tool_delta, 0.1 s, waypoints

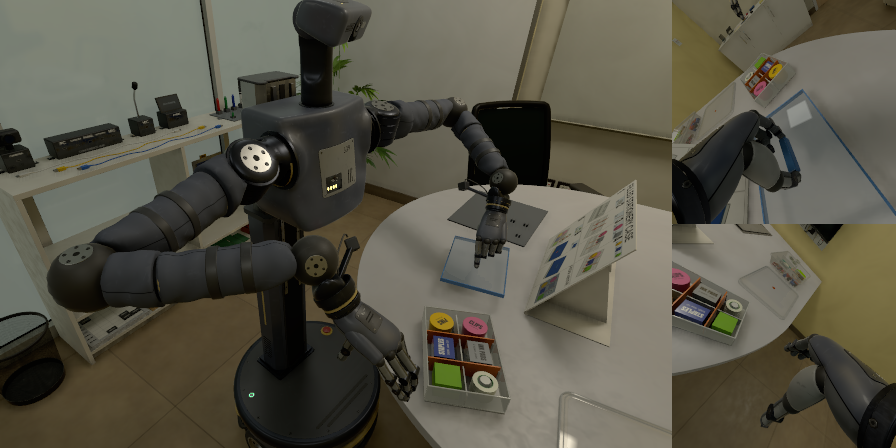R 76 530 418, 0 100 0, 90 0 -43, 96, tips 15 -12 123, 21 106 124, 4 106 125, -13 107 122, -28 104 102. L 419 640 883, 0 100 0, 41 0 91, 36, tips 15 -11 125, 15 -80 125, 6 -44 68, -10 -40 60, -21 -40 54. Base. Camera 705, 1 52 85, 100 -2 0

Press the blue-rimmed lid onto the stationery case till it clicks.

R500500500 L499482467500501499485t501482498i501517498m500500497r500499497l500500499 B500500500
